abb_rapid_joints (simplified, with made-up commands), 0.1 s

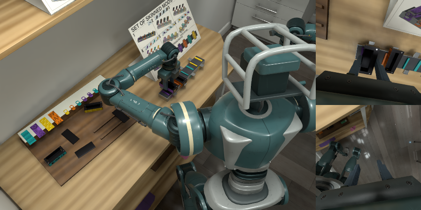R joints 148 67 -123 132 -62 93 30, 302 -262 1004, 0 0 -100, 49 -87 1, 50. L joints 86 47 -84 110 -92 95 104, 427 185 875, 0 2 -100, 65 -76 -1, 37. Torso joints 305. Base. Camera -421 374 1876, 59 -9 -80, -20 -98 -3
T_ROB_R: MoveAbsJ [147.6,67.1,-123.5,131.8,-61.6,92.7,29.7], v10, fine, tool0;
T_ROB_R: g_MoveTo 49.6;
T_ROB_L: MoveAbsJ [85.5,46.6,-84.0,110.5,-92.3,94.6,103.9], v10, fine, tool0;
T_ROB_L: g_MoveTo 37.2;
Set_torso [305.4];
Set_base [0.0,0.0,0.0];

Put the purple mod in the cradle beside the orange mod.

T_ROB_R: MoveAbsJ [147.5,67.0,-123.5,131.7,-61.5,92.6,29.7], v10, fine, tool0;
T_ROB_L: MoveAbsJ [84.6,46.9,-84.0,109.8,-92.2,93.5,102.9], v40, fine, tool0;
T_ROB_L: g_MoveTo 0.0;
